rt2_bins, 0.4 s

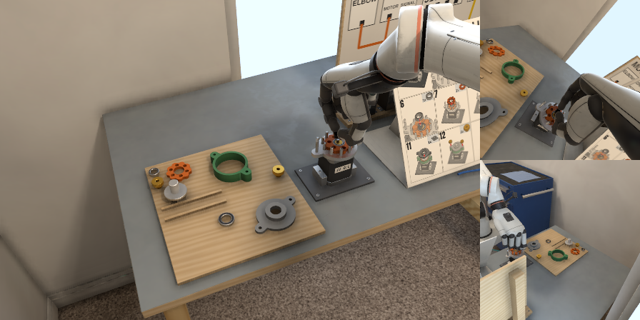R 557 -156 115, 0 -1 -100, 98 -20 1, 0, tips 24 52 155, 26 80 157, 9 62 93, -14 59 83, -31 58 76. Camera 107 315 635, 65 -35 -67, -53 -85 -7

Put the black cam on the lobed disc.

0 127 128 125 128 128 128 255 128 128 128 128 128 128 128 128 128 128 128 128 128 128 128
